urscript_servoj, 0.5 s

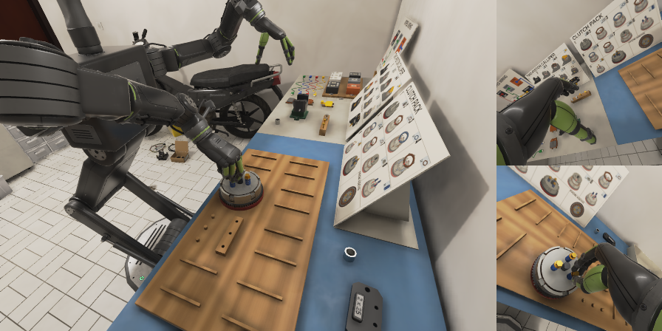R joints 114 31 -123 127 -125 73 -65, 434 -109 103, 1 0 -100, 99 -16 1, 4, tips 14 36 124, 25 55 126, 6 56 125, -10 40 60, -21 40 55. L joints 91 58 -56 105 73 -97 40, 495 292 317, 0 0 -100, -100 0 0, 96, tips 15 12 123, 21 -106 124, 4 -106 125, -13 -107 122, -28 -104 102. Torso joints 376. Base. Camera 624 -566 505, -23 77 -60, 97 24 -7
servoj([1.9811, 0.5328, -2.1549, 2.2198, -2.1741, 1.2684, -1.1381]) # right
rq_move(244) # right
set_thumb([0.014, 0.036, 0.124]) # right
set_index([0.025, 0.055, 0.126]) # right
set_middle([0.006, 0.056, 0.125]) # right
set_ring([-0.010, 0.040, 0.060]) # right
set_little([-0.021, 0.040, 0.055]) # right
servoj([1.5918, 1.0199, -0.9759, 1.8392, 1.2802, -1.6935, 0.7060]) # left
rq_move(0) # left
set_thumb([0.015, 0.012, 0.123]) # left
set_index([0.021, -0.106, 0.124]) # left
set_middle([0.004, -0.106, 0.125]) # left
set_ring([-0.013, -0.107, 0.122]) # left
set_little([-0.028, -0.104, 0.102]) # left
set_torso([0.376])
set_base([0.000, 0.000, 0.0000])

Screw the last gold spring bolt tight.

servoj([1.8489, 0.2468, -2.0046, 1.8101, -1.5900, 1.7703, -0.3171]) # right
rq_move(255) # right
set_thumb([0.018, 0.056, 0.116]) # right
set_index([0.021, 0.045, 0.121]) # right
set_middle([0.005, 0.046, 0.120]) # right
set_ring([-0.010, 0.041, 0.057]) # right
set_little([-0.021, 0.041, 0.052]) # right
servoj([1.5940, 1.0181, -0.9755, 1.8412, 1.2806, -1.6963, 0.7087]) # left
